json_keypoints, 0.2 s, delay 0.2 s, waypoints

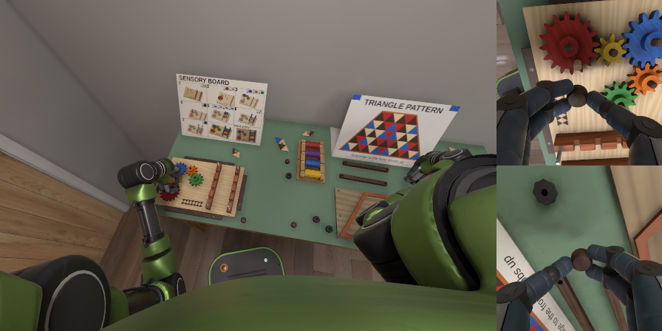R 345 -766 75, 0 1 -100, -80 60 0, 13, tips 0 -15 145, 12 17 146, -12 13 146. L 462 232 103, 0 -1 -100, 88 -47 1, 13, tips 0 15 145, 12 -15 146, -12 -15 146. Base. Camera 97 -13 838, 48 -8 -87, -16 -99 0
{"right": {"points": [345.1, -766.7, 195.1, 358.3, -775.6, 75.0, 332.1, -755.8, 75.2], "thumb": [0.0, -14.9, 144.6], "index": [11.5, 16.6, 145.9], "middle": [-11.5, 13.4, 146.1]}, "left": {"points": [461.3, 233.0, 223.3, 476.5, 224.4, 103.4, 447.0, 240.3, 103.2], "thumb": [0.0, 15.5, 144.7], "index": [11.5, -14.8, 146.0], "middle": [-11.5, -15.3, 146.2]}, "base": [0.0, 0.0, 0.000]}

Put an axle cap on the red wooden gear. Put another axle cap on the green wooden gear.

{"right": {"points": [345.3, -765.7, 194.6, 353.0, -771.7, 74.6, 337.1, -759.7, 74.6], "thumb": [0.0, -6.2, 141.3], "index": [11.5, 9.7, 143.6], "middle": [-11.5, 6.6, 143.4]}, "left": {"points": [467.5, 277.9, 199.3, 476.6, 273.9, 79.3, 458.8, 282.9, 79.3], "thumb": [0.0, 6.9, 141.3], "index": [11.5, -7.7, 143.3], "middle": [-11.5, -7.6, 143.5]}, "base": [0.3, -0.6, 0.001]}
